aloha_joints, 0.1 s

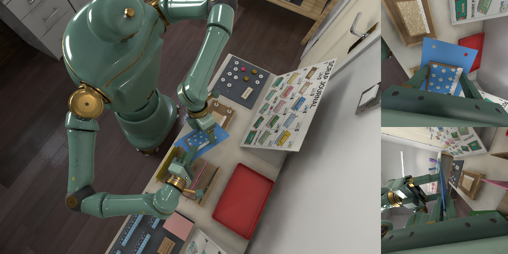R joints 70 63 -50 101 -54 74 155, 515 -177 194, -2 98 -21, 39 -19 -90, 7. L joints 138 1 -105 93 -103 75 -45, 520 -103 192, 39 -19 -90, 81 -40 43, 75. Torso joints 186. Base. Camera 577 -314 920, -16 27 -95, 87 50 0
[2.403, 0.010, -1.827, 1.627, -1.800, 1.315, -0.779, 0.68, 1.230, 1.091, -0.880, 1.771, -0.944, 1.287, 2.708, 0.07, 0.186, 0.000, 0.000, 0.000]

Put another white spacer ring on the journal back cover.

[2.403, 0.009, -1.828, 1.626, -1.799, 1.316, -0.781, 0.61, 1.232, 1.089, -0.881, 1.770, -0.945, 1.286, 2.711, 0.28, 0.186, 0.000, 0.000, 0.000]
